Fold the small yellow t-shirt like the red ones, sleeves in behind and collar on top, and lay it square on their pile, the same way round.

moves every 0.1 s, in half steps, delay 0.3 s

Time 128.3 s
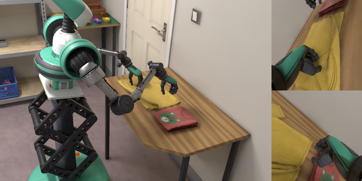C530 R564731641500600500590500544032t515523624i521570625m504570625r487571621l473572610e497707562 L516754702502600499406502533023t515472625i521434626m504434625r488434622l472432609e411700731

Lt500495500i500506500m500505500r500506500l501505500
Lt500495500i500506500m500505500r500505500l500505500
Lt500494500i500507500m500505500r500506500l500505500
Lt500494500i500507499m500506500r500506500l500505500
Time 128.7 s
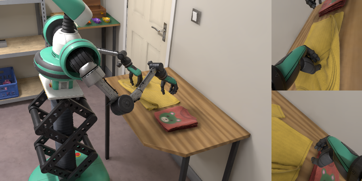C530 R564731641500600500590500544032t515523624i521570625m504570625r487571621l473572610e497707562 L516754702502600499406502533010t515466625i521442626m504441625r488441622l472438609e411700731

Lt500493499i500507498m500506499r500506500l500505500
Lt500491499i500506498m500506499r500506500l500505500
Lt500494499i500504499l500505500
Lt502480492i498511496m501504498l500504500
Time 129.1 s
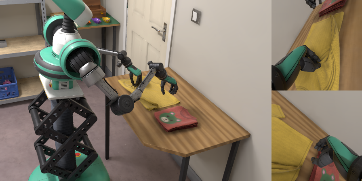C530 R564731641500600500590500544032t515523624i521570625m504570625r487571621l473572610e497707562 L516754702502600499406502533000t515462626i521448626m504447626r487448622l472445609e411700731

Lt505464482i497521491m501509495
Lt507453471i496527486m501512493
hold
Li497526486
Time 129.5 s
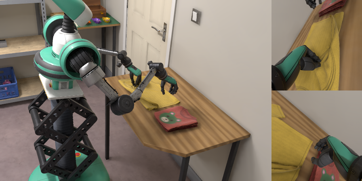C530 R564731641500600500590500544032t515523624i521570625m504570625r487571621l473572610e497707562 L516754702502600499406502533000t514462626i521449626m504450625r487453622l472450609e411700731

hold
hold
hold
hold
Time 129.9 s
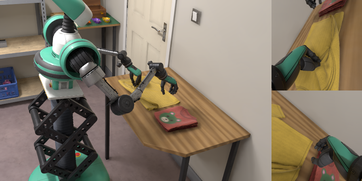C530 R564731641500600500590500544032t515523624i521570625m504570625r487571621l473572610e497707562 L516754702502600499406502533000t513459625i522448626m507451625r487453622l472451609e411700731

hold
Lt508456473
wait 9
L498490499
L496482501501498498500
L495474503501496498500
L493470502498496499500
L494468500498496499500
L494470500500496500500
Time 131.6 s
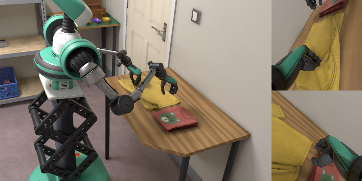C530 R564731641500600500590500544032t515523624i521570625m504570625r487571621l473572610e497707562 L516752702502600500405502532000t513459625i522448626m507451625r487453622l472451609e411699731

L493474502499496502500
L496478501
L498486499500498500500
hold
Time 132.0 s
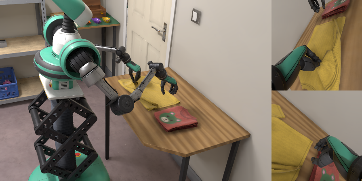C530 R564731641500600500590500544032t515523624i521570625m504570625r487571621l473572610e497707562 L514745703503600499404503529000t513459625i522448626m507451625r487453622l472451609e409697733

hold
hold
hold
hold
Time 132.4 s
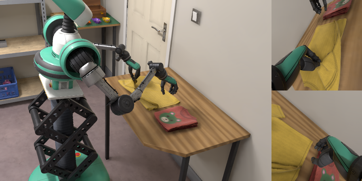C530 R564731641500600500590500544032t515523624i521570625m504570625r487571621l473572610e497707562 L514743703502600499404503528000t513457624i522448626m506451625r487453622l472451609e409696734

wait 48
L494490500500498500500
L487482500500494500500
L484478499501490503500
L480474498501490503500e487486513
L475472498499488502500
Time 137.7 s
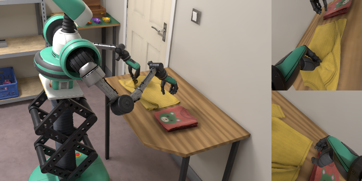C530 R564731641500600500590500544032t515523624i521570625m504570625r487571621l473572610e497707562 L513741703502600499403503526000t513457624i522448626m507451625r487453622l472451609e407696734

L473472498499488502500
L470474496501486503500
L468474494501486504500
L466478493498488506500
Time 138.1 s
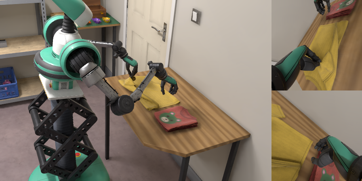C530 R564732641500600500590500544032t515523624i521570625m504570625r487571621l473572610e497707562 L508736703501600500402501518000t513457624i522448626m507451625r487453622l472451609e405693736

L466480493497490510500
L466482493496490511500
L466484493494490511500
L466488493495492509500
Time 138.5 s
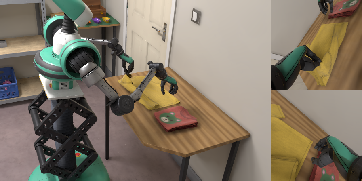C530 R564731641500600500590500544032t515523624i521570625m504570625r487571621l473572610e497707562 L500730701497600499400497508000t513457624i522448626m507451625r487453622l472451609e400690738

L469490492497494510500
L473492493498494508500
L479494493498494506500
L489498496
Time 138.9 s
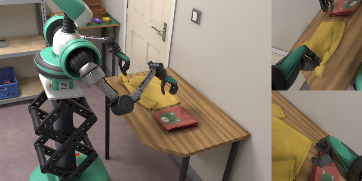C530 R564731641500600500590500544032t515523624i521570625m504570625r487571621l473572610e497707562 L492728699490599495401490502000t513457624i522448626m507450625r487453622l472451609e397688740

L496500499499500502500
hold
hold
hold
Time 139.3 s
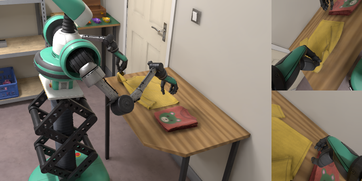C530 R564731641500600500590500544032t515523624i521570625m504570625r487571621l473572610e497707562 L490727699488599494401488499000t513457624i522448626m507450625r487453622l472451609e396687740

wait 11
L508500502
L517500506501500498500
L522502509501502496500
L524504510501502496500
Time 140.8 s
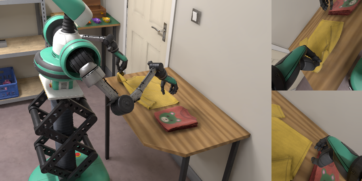C530 R564731641500600500590500544032t515523624i521570625m504570625r487571621l473572610e497707562 L490727699487599494401487499000t513457624i522448626m507450625r487453622l472451609e396687740

L526506511501502496500
L528508511501502496500
L530508512502502494500
L532510512504502495500
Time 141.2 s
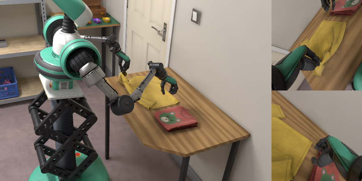C530 R564731641500600500590500544032t515523624i521570625m504570625r487571621l473572610e497707562 L496728701490599495401490501000t513457624i522448626m507450625r487453622l472451609e399689739

L532512510504502495500
L532516510
L532518512501502496500
L532522512
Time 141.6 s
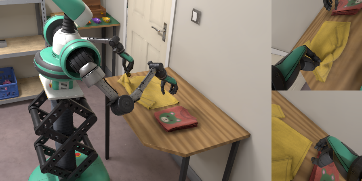C530 R564731641500600500590500544032t515523624i521570625m504570625r487571621l473572610e497707562 L503731704493600497400493502000t513457624i522448626m507450625r487453622l472451609e403692737

L530526512501500496500
L528528511501500496500
L526530511
L527530509501502496500
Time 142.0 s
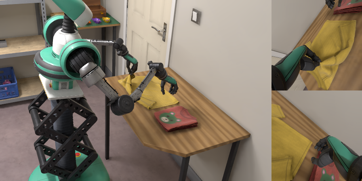C530 R564731641500600500590500544032t515523624i521570625m504570625r487571621l473572610e497707562 L510736706495600497400495503000t513457624i522448626m507450625r487453622l472451609e408694735

L522530509
L518528508
L517528507
L515526505500500500500
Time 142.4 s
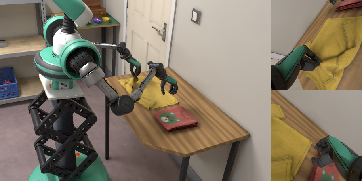C530 R564731641500600500590500544032t515523624i521570625m504570625r487571621l473572610e497707562 L515742708496600498400496504000t513457624i522448626m507450625r487453622l472451609e411697733

L513526504
L511524504500500500500
L509522505
L507518504499500502500
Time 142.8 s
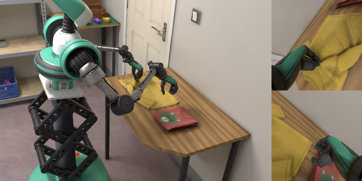C530 R564731641500600500590500544032t515523624i521570625m504570625r487571621l473572610e497707562 L519748710496600498400496504000t513457624i522448626m507450625r487453622l472451609e414699731

hold
hold
hold
hold
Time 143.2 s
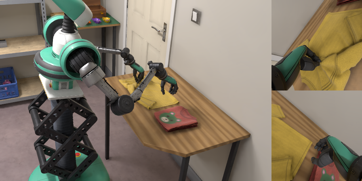C530 R564731641500600500590500544032t515523624i521570625m504570625r487571621l473572610e497707562 L520752710495600497400495504000t513456624i522448626m507450625r487453622l472451609e415700730

R491502503500494500500r500498500l500499500 L500500500
R479504508500488500500t500507499i500497500m500498500
R472506510500484500500t500501500i500499500
R471508512500480500500t500506499i500497499
R468512513500476500500t501513497i500493499m500496499
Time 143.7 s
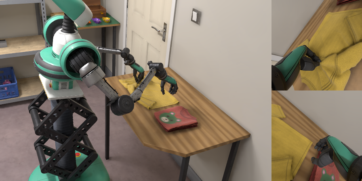C530 R563732641500600500588500547032t515523624i521570625m504570625r487570621l472572610e497707561 L520752710495600497400495504000t513456624i522448626m507450625r487453622l472451609e416700730

R467514512500476500500t499500500i500500501m500499500
R464518514500474500500t500504499i500497500m500498499
R466520514500472500500t499492502i500504500m500502500
R468522513500472500500i500502500
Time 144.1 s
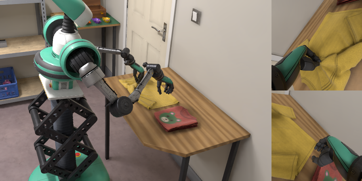C530 R556734644500600500580500560017t516533622i521565624m504567625r488569621l472571610e495708558 L520752710495600497400495504000t513456624i522448626m507450625r487453622l472451609e416700729

R471524512500474500500m500502501
R474526510501478503500
R476528509501480503500
R479528508500482500500
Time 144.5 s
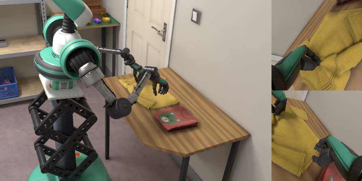C530 R549739647501600500566500575026t515527624i521568625m504568625r488569621l472571610e494709556 L520752710495600497400495504000t513456624i522448626m507450625r487453622l472451609e416700729

R481528506500486500500
R485524508500488500500
R490520505500490500500
R495512503500494500500
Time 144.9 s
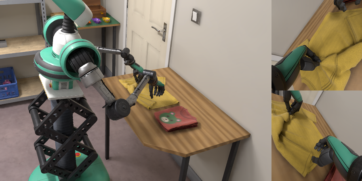C530 R545744649500600500555500583027t515526624i521568625m504569625r488569621l472571610e493709555 L520752710495600497400495504000t513456624i522448626m507450625r487453622l472451609e416700729

hold
hold
hold
R499504497
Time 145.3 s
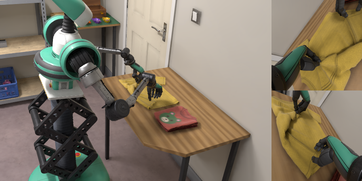C530 R542749650500600500549500587027t515526624i521568625m504569625r488569621l472571610e492710555 L520752710495600497400495504000t513456624i522448626m507450625r487453622l472451609e416700730

R497512497503500499500
R497520495
R497522495503500499500
R497520497503500499500
R497516497503500499500
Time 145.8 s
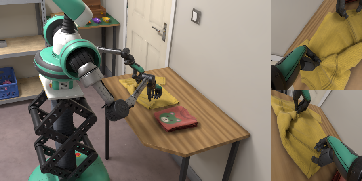C530 R542750650501600501549499587027t515526624i521568625m504569625r488569621l472571610e491711554 L520752710495600497400495504000t513456624i522448626m507450625r487453622l472451609e416700730

R499508497
hold
R500500500
hold
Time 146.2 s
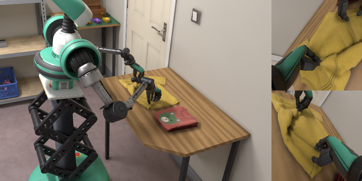C530 R541755649501600503549497587027t515526624i521568625m504569625r488569621l472571610e489711553 L520752710495600497400495504000t513456624i522448626m507450625r487453622l472451609e416700730

Rt500502500i500498500m500497500r500498500l500497500
Rt500505500i500496500m500495500r500496500l500495500
Ri500496500m500495500r500496500l500495500
Rt500504500i500495500m500495500r500496500l500494499
Rt500504500i500495500m500495500r500496500l500494499
Ri500495500m500495500r500496500l500494500
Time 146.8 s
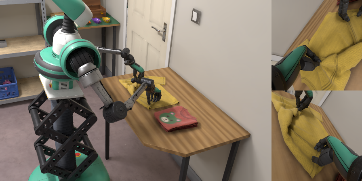C530 R541755649501600503549497587021t515529624i521565625m504565626r488566621l472568610e489711553 L520752710495600497400495504000t513456624i522448626m507450625r487453622l472451609e416700730

Rt500504500i500495500m500494500r500496500l500495500
Rt500504500i500495500m500494500r500496500l500495500
Rt500504500i500495500m500494500r500496500l500495500
Rt500505500i500494500m500494500r500496500l500495500
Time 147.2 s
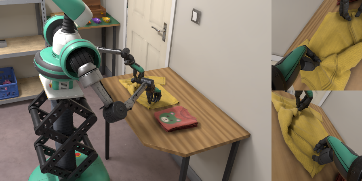C530 R541755649501600503549497587011t515533624i521560625m504559626r488561621l472561609e489711553 L520752710495600497400495504000t513456624i522448626m507450625r487453622l472451609e416700729

Rt500505500i500494500m500494500r500496500l501495500
Rt500505500i500494499m500494499r500496500l501495500
Rt500507499i500493498r500496500l500495500
Rt500506499i499496499m500497499r500494500l500497500
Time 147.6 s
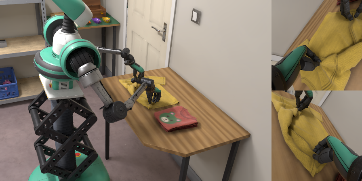C530 R541755649501600503549497587001t515537625i521554626m504552626r488556621l472554609e489711553 L520752710495600497400495504000t513456624i522448626m507450625r487453622l472451609e416700730

Rt502522492i498488495m500493496r500494500
Rt504537482i497479491m501488494r500495500
Rt507547472i497473486m502485491
hold
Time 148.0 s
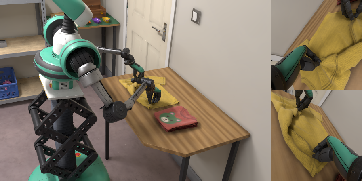C530 R541755649501600503549497587000t515536626i522552626m504551627r487552622l472549609e489711553 L520752710495600497400495504000t513456624i522448626m507450625r487453622l472451609e416700730

hold
Ri496473486
hold
hold
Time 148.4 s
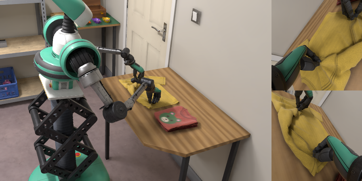C530 R541755649501600503549497587000t515541625i522551626m503546624r487547622l472549609e489711553 L520752710495600497400495504000t513456624i522448626m507450625r487453622l472451609e416700729

Rm502488494
hold
hold
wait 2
R499492497500504500500
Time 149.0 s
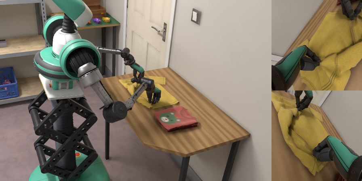C530 R541754649501600503549497587000t516542624i522551626m505547625r487547622l472549609e489711553 L520752710495600497400495504000t513456624i522448626m507450625r487453622l472451609e416700729

R498486493500508500500
R499480491500512500500
R499476491500512500500
R499478491500510500500
R499482491500510500500
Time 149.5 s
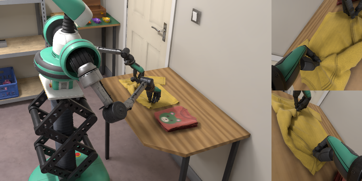C530 R541752648502600502554497584000t516542624i522551626m505547626r487547621l472549609e488712552 L520752710495600497400495504000t513456624i522448626m507450625r487453622l472451609e416700730

Rm501488492
hold
hold
hold
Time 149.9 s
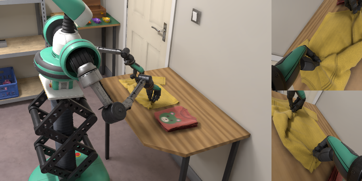C530 R541748646502600502559497581000t516542624i522551626m504547625r487547621l472549609e488711551 L520752710495600497400495504000t513456624i522448626m507450625r487453622l472451609e416700730

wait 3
R500496494500506500500 L498494499500498500500
R499496485500512500500 L496490501
R497496478500514500500 L496486501500496500500
R497496476499516502500 L496486499500494500500
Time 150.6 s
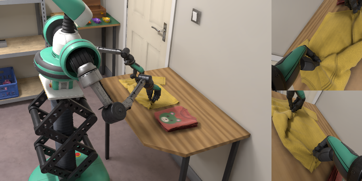C530 R541748646502600502559497580000t515543624i522551626m503546625r487547621l472549609e488712551 L520752710495600497400495504000t513456624i522448626m507450625r487453622l472451609e415700730

R500496475499520502500 L496486499
R498498474497522501500 L496488501500496500500
R497498476497522501500t506541474e491500489 L497488501502494501500
R498498480499522502500e492500493 L497492501502492501500
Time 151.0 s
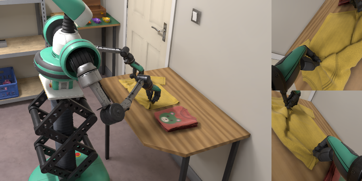C530 R541747641501600502568498573000t515543624i522551626m503546625r487547621l472549609e485712548 L519749710495600497400495501000t513456624i522448626m507450625r487453622l472451609e415700730

R501498485499524502500 L497494501500494500500
R499498489498524499500 L497496501500494500500
R499502496498520499500 L497500501500494500500
R500504500498514499500 L499504502500496500500
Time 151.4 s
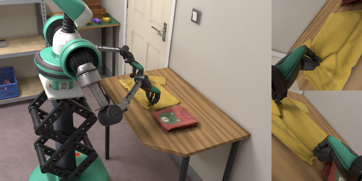C530 R540747637500600501580499560000t515543624i522551626m503546625r487547621l472549609e483713546 L519747711495600498400495496000t513456624i522448626m507450625r487453622l472451609e414699730

R500510500500510500500 L501508503500498500500
R500514500500508500500 L501510503500498500500
R502516501500506500500 L501512503500496500500
R502516501500504500500 L503514503
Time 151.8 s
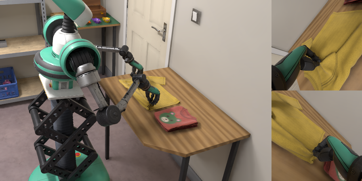C530 R540748636501600500587499549000t515544624i522551626m503546625r487547621l472549609e481714548 L519748711495600498400495493000t513456624i522448626m507450625r487453622l472451609e414700730

R502514501500504500500 L503514503e504498501
R502512501500504500500 L501512503500498500500
L501506503
R500502500500502500500
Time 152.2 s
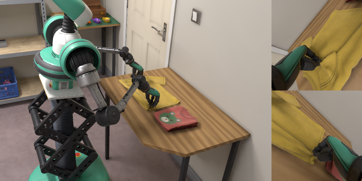C530 R541751636500600500589499545000t515544624i522551626m503546625r487547621l472549609e480716549 L519751712495600497401495491000t513456624i522448626m507450625r487453622l472451609e414700730

hold
hold
hold
hold
